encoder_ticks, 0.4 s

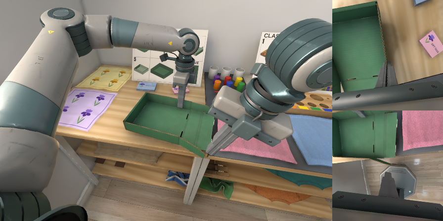R joints 109 27 -81 135 -71 77 -63, 366 -14 131, 2 25 -97, -10 -96 -25, 0. L joints 109 30 -106 98 -74 82 -24, 608 132 51, -2 0 -100, 100 2 -2, 2. Torso joints 499. Base. Head 20 42. Camera 134 29 451, 70 25 -67, 34 -94 0
3290,2355,1129,3589,1235,2923,1326,0,3286,2385,847,3167,1206,2983,1778,2,499,0,0,2048,2276,2526

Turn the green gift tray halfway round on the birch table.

3290,2355,1129,3589,1235,2923,1326,0,3266,2375,852,3181,1189,2974,1723,0,499,0,0,2048,2275,2525
